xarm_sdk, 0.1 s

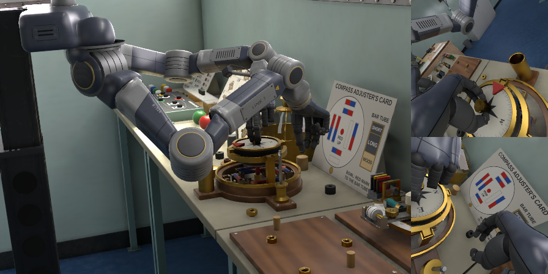R 573 -250 150, 0 0 -100, 81 58 0, 21, tips 15 29 124, 23 65 126, 6 65 125, -10 40 66, -22 39 60. L 498 -95 149, -1 -7 -100, 49 87 -7, 24, tips 15 -27 124, 24 -66 126, 6 -65 126, -10 -43 56, -22 -41 51. Base. Camera -53 -1599 588, 25 93 -26, 96 -28 -6
right.set_servo_cartesian([573.1, -250.3, 149.5, -179.8, 0.2, 125.5])
right.set_gripper_position(189)
right.move_thumb(15.2, 28.8, 124.0)
right.move_index(23.4, 65.1, 125.8)
right.move_middle(5.9, 65.3, 124.9)
right.move_ring(-9.8, 39.9, 66.2)
right.move_little(-21.5, 38.6, 59.7)
left.set_servo_cartesian([497.7, -94.8, 148.6, -176.0, 1.6, 151.0])
left.set_gripper_position(212)
left.move_thumb(15.4, -26.5, 124.3)
left.move_index(23.9, -65.7, 125.9)
left.move_middle(5.6, -65.3, 126.3)
left.move_ring(-10.4, -42.5, 56.4)
left.move_little(-22.1, -41.5, 51.3)
base.move(0.0, 0.0, 0.0)

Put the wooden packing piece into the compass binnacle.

right.set_servo_cartesian([573.2, -250.3, 149.8, -179.8, 0.2, 125.5])
right.set_gripper_position(188)
right.move_thumb(15.3, 28.8, 124.0)
right.move_index(23.3, 65.0, 125.8)
right.move_ring(-9.8, 39.8, 66.2)
right.move_little(-21.3, 38.6, 59.7)
left.set_servo_cartesian([502.0, -93.2, 176.9, -176.1, 1.5, 152.5])
left.set_gripper_position(368)
left.move_thumb(15.4, -18.5, 124.3)
left.move_index(23.9, -74.7, 125.8)
left.move_middle(5.6, -75.0, 125.2)
left.move_ring(-10.5, -41.8, 60.1)
left.move_little(-22.1, -40.5, 54.3)
